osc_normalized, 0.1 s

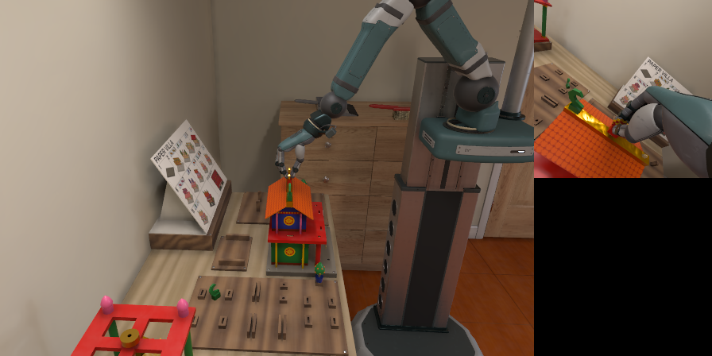R 148 -524 271, 10 -4 -99, 0 -100 4, 0, tips 15 40 124, 21 55 125, 5 55 125. Base. Camera 1211 -508 745, -91 -7 -42, -8 100 -1

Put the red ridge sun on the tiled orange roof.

[0.000, 0.000, -0.013, 0.000, 0.000, 0.000, 0.99, 0.000, 0.000, 0.000, 0.000, 0.000, 0.000, 0.000, 0.000, 0.000, 0.000, 0.000, 0.000]
